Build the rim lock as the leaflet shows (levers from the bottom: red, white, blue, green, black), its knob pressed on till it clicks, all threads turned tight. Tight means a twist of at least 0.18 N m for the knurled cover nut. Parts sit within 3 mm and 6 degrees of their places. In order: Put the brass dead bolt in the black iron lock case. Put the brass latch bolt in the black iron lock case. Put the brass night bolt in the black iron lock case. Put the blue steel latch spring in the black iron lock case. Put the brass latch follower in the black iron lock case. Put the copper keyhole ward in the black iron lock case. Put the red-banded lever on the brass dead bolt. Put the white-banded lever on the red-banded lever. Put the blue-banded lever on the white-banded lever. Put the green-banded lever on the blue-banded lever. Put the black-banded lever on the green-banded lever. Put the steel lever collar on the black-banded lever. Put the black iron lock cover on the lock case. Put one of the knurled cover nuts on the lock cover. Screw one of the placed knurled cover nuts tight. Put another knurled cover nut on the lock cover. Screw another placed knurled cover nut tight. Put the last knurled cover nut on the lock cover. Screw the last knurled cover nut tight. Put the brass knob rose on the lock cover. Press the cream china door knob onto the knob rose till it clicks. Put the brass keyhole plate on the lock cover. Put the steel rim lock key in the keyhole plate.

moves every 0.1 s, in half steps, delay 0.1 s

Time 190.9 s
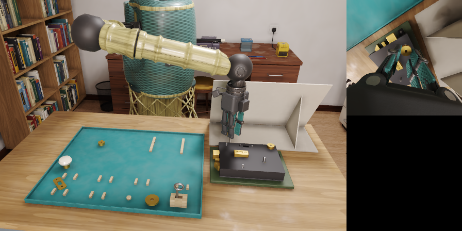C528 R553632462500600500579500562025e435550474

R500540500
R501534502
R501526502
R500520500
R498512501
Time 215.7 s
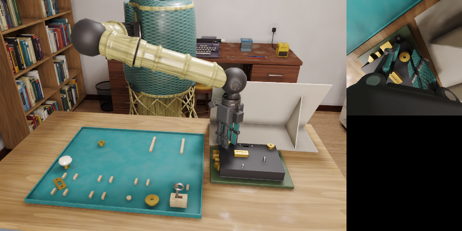C528 R550644465500600500575500566034e434554473

R501500502500438500500
R500500500500468500479
hold
R500500500500510500500
R500500500500536500500
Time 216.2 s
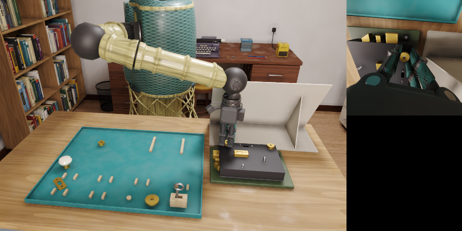C528 R550644465500600500534500594022e434556473

R500500500500560500500
R500500500500580500500
R500500500498594501500
R500500500498598501500
R500500500498596501500
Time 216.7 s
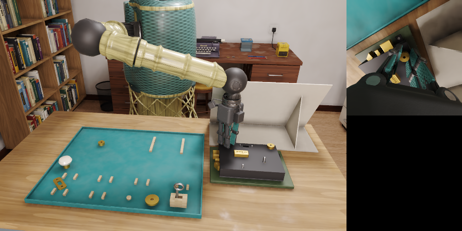C528 R550644465500600500583500556022e435553474

R500500500498598501500
R500500500499598498500e505486504
R500500500499602498500
R500500500500602500500
R500500500498604501500
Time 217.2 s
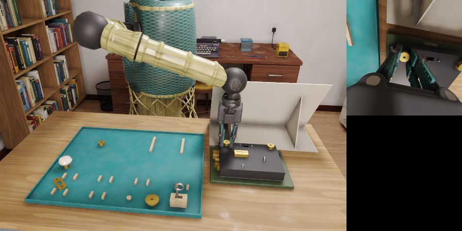C528 R550644465500600500594500466022e437548475

R500500500498604501500
R500500500498602501500
R500500500498604501500
R500500500497604500500
R500500500497602500500
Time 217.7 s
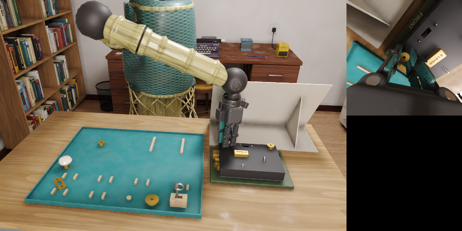C528 R550644465500600500522500402022e440540477

R500500500498602501500
R500500500498604501500
R500500500498604501500
R500500500498604501500
R500502500498604501500e528458521
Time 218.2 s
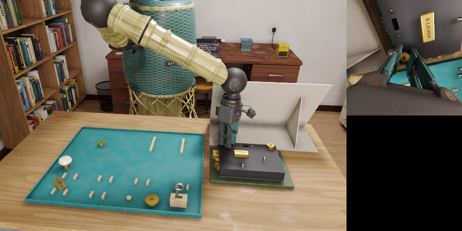C528 R550644465500600500430500429022e444532480

R500502500498604501500
R500502500498602501500
R500502500498602501500
R500502500498604501500
R500502500498604501500e545454533
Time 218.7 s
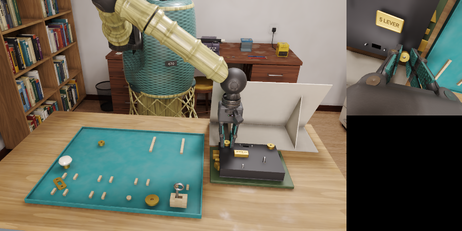C528 R550644465501600500402501520022e452521486

R500502500498602501500
R500500500500604503500
R500500500500604503500
R500500500498602501500
R500500500498598501500
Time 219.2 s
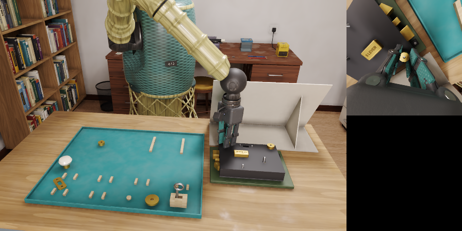C528 R550645465500600501464500593022e463510495

R500500500498592501512e563462547
R500500500498566501500e559468545
R500500500500528503500
hold
hold
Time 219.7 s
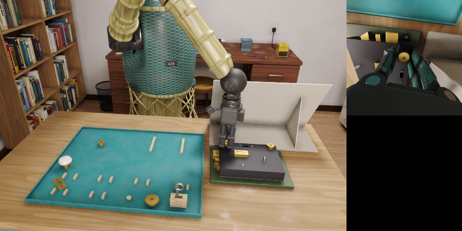C528 R551645465500600500531499595034e476502505

hold
hold
hold
R500500500500494500500
R500500500500458500500
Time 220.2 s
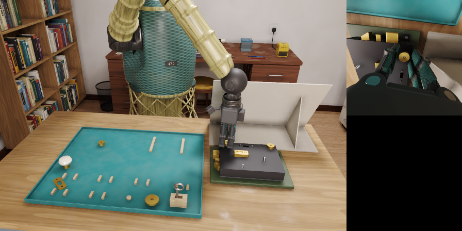C528 R550645465500600500531500595034e476502505

R500500500500420500500
R500500500500404500500
R500502500500402500500
R501500502502400499500
R501500502502402499500
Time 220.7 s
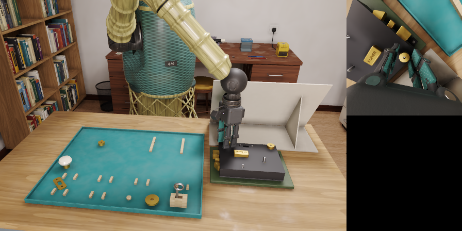C528 R550645465500600500462500593034e465508497

R500500500500402500500e462536469
R500500500500400500500
R501500502500402500500
R500502500502402499500
R500500500502402499500
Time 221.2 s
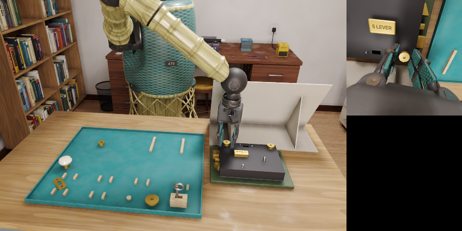C528 R550645465500600500403500522034e454519487

R500500500500402500500
R501500502500402500500
R500500500501400502500
R500502500501400502500
R500500500500402500500
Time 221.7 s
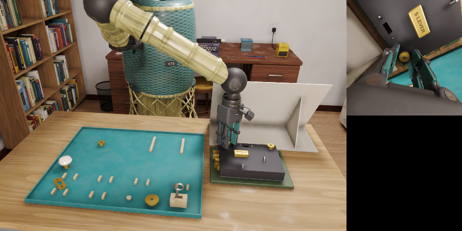C528 R550645465500600500426500433034e445531481

R501500502500402500500
R501500502502400499500
R500500500502402499500
R500502500501402502500
R501500502501402502500
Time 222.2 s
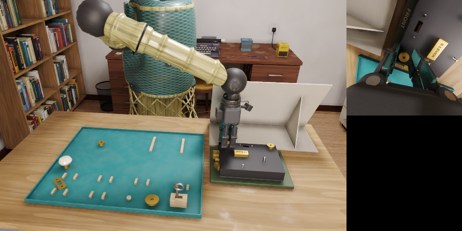C528 R550645465500600500512500401034e440540477

R501500502500400500500
R500500500500400500500
R500500500500406500500
R500500500500434500500
R501500502500466500479
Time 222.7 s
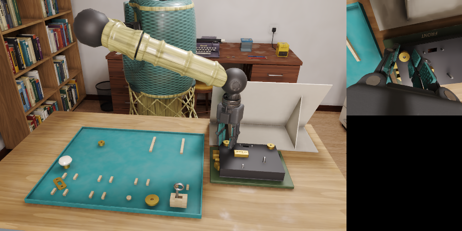C528 R550645465500600500587500451034e437547475

hold
R500500500500504500500
R500500500500530500500
R500500500500554500500
R500500500500570500500
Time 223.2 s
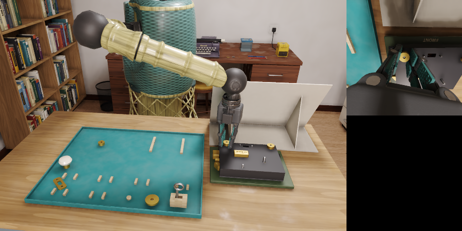C528 R550645465500600500590500456022e437547475

R500500500500580500500
R500500500500584500500
R500500500498586501500
R500500500498586501500
R500500500498586501500
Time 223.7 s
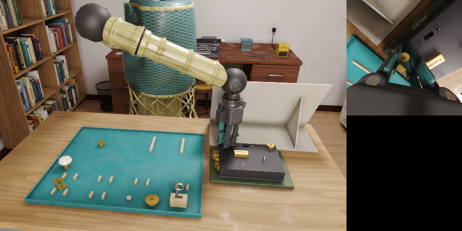C528 R550645465500600500535500406022e439542476

R500500500498586501500e516468511
R500500500498582501500
R500500500500552500500
hold
hold
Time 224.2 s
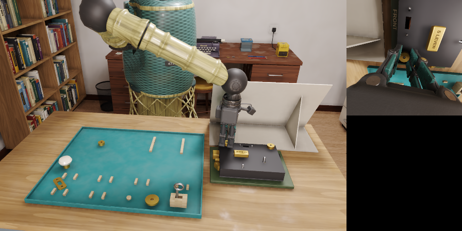C528 R550645465500600501467500406023e443536479

R500500500498534501500
R500500500497560500500
R500498500499544498500
hold
hold
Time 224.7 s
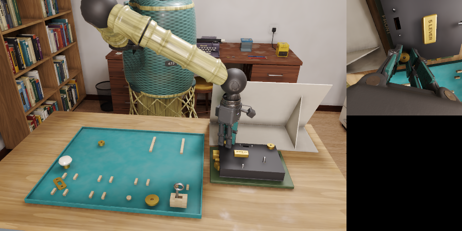C528 R550645465501600500441500419022e444533480

hold
R500498500498534501500
R500498500498562501500
R500498500500544500500
R500498500500516500500
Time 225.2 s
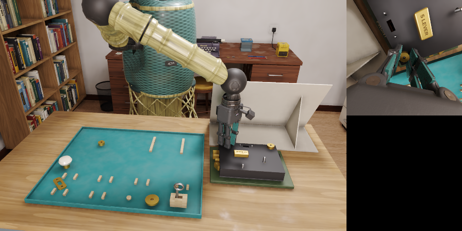C528 R550645465500600500424500435023e445530481

hold
hold
R500498500500504500510
hold
hold
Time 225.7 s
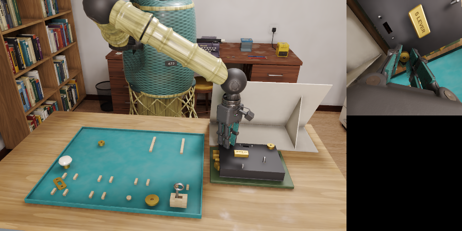C528 R550645465500600500420500440024e446530481

hold
hold
hold
R500478500
R491456502500498500500
R458458507500488500500
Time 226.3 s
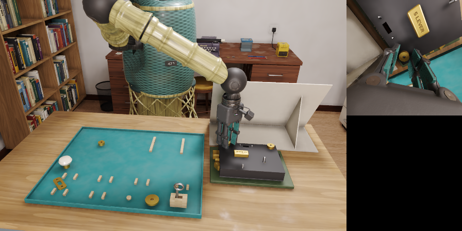C528 R550643465500600500419500441033e445529482

R422478513501476502503
R401498515501472502500
R394508515500470500500
R393512518500468500500
R393514518501468502500
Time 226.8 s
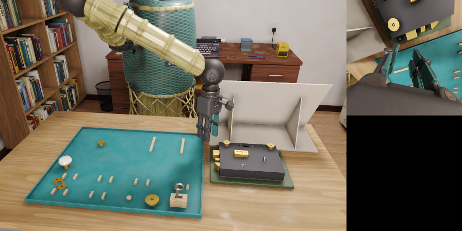C528 R529638468500600499433500426036e424525484

R393514518501470502500
R393512518501470502500
R393512518501470502500
R393514518501468502500
R392514516501468502500
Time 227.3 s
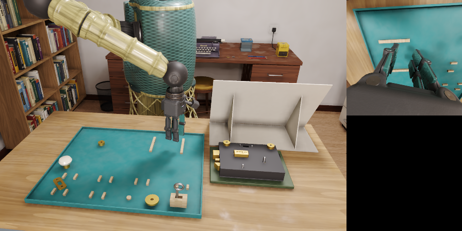C528 R500642472501600499458500409036e394527490

R392512516501470502500
R393512518501470502500
R393512518501470502500
R395514517501470502500
R392514516501468502500
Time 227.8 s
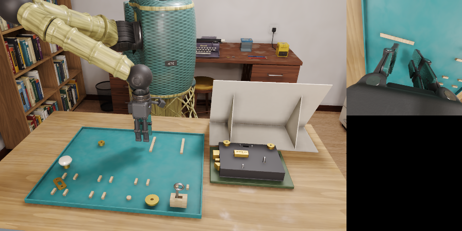C528 R470645477501600500487500401036e365534503

R394512515500468503500
R395512517500470503500e405550579
R398512517501470502500e407560585
R405512514501470502500
R426510511500470503500
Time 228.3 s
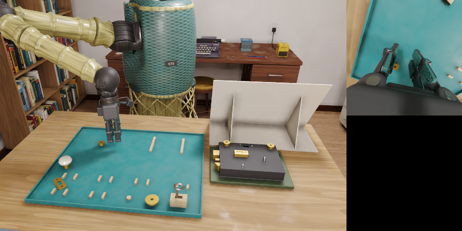C528 R440649481501600500517500401036e336547525

R453506508500472503500
R480502503500482503500
R496500501
hold
R500498500501500502500
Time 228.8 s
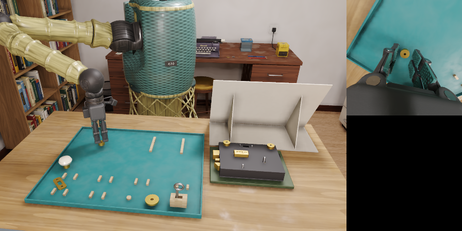C528 R429651483501600499536499407036e327556536

hold
hold
hold
hold
R500512497
R502524496
